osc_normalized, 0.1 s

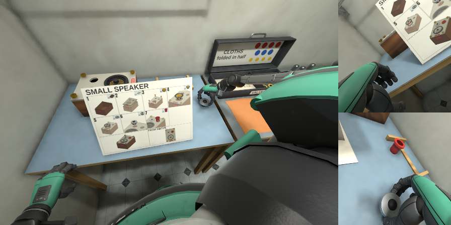R 383 -546 33, -1 0 -100, 99 17 -1, 52, tips 15 12 125, 24 78 126, 6 80 126, -10 40 66, -21 39 59. L 368 168 39, 39 -15 -91, -84 34 -41, 46, tips 15 -17 124, 21 -77 125, 4 -77 125, -13 -77 121, -27 -79 109. Base. Head -35 48. Camera 83 -56 572, 50 -38 -78, -57 -82 3

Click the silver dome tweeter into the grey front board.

[0.000, 0.000, 0.000, 0.000, 0.000, 0.000, 0.26, 0.008, 0.075, -0.012, -0.005, -0.036, -0.003, 0.000, -0.039, -0.010, 0.000, 0.000, -0.006, -0.002, 0.000, -0.014, 0.000, 0.000, 0.000, 0.000, 0.000, 0.000, 0.04, 0.000, 0.000, 0.000, 0.000, 0.000, 0.000, 0.000, 0.000, 0.000, 0.000, 0.000, 0.000, 0.000, 0.000, 0.000, 0.000, 0.000, 0.000, 0.000, 0.000]
